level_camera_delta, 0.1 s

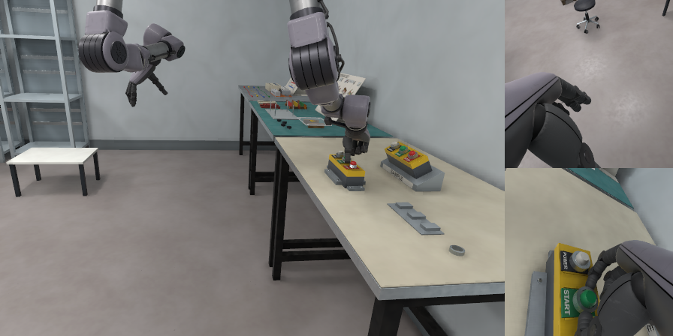R 335 350 1080, 0 100 0, 40 0 92, 16, tips 15 25 108, 23 67 110, 5 44 74, -11 40 66, -27 38 59. L -375 188 1274, 23 92 33, 95 -28 13, 96, tips 15 12 123, 26 -105 124, 5 -106 125, -16 -106 122, -40 -102 103. Base. Camera 1211, 1 34 94, 100 -4 0

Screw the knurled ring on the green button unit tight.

R499500501500509500484t500506500i499497500m500500500r500500500l500500500 L500500500 B500500500
